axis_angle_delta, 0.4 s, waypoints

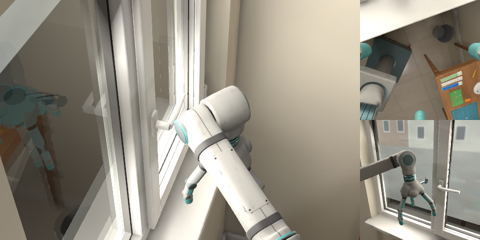R 442 -72 1333, 12 -11 -99, -7 -99 10, 172, tips 0 -96 179, 83 48 180, -83 48 180. Camera -334 446 2437, 64 -33 -69, -46 -89 -1

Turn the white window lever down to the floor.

position: 0.5 -0.8 1.0; rotation: 0.26 -0.32 0.91 13.9; gripper: 14.5; thumb: 0.0 1.0 -0.1; index: -1.4 -0.8 -0.1; middle: 1.4 -0.8 -0.1
